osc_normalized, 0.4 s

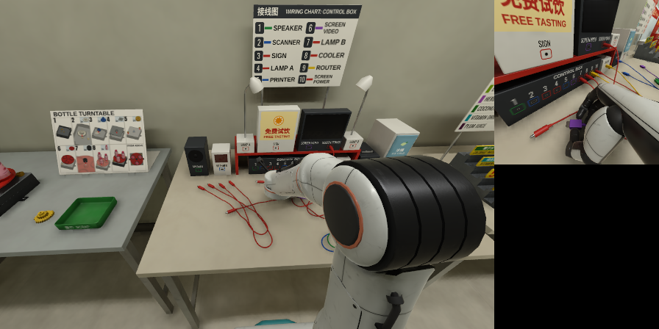R 660 -14 1, 45 24 -86, 48 -88 0, 12, tips 24 43 155, 25 90 156, 9 62 105, -14 57 94, -31 56 85. Base. Head -3 37. Camera 28 152 622, 80 -4 -60, -5 -100 0

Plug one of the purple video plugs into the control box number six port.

[-0.019, -0.058, 0.012, -0.004, -0.010, 0.233, 0.82, 0.000, 0.000, 0.000, 0.000, 0.000, 0.000, 0.000, 0.000, 0.000, 0.000, 0.000, 0.000, 0.000, 0.000, 0.000, 0.000, 0.000, 0.000, 0.000, 0.000]
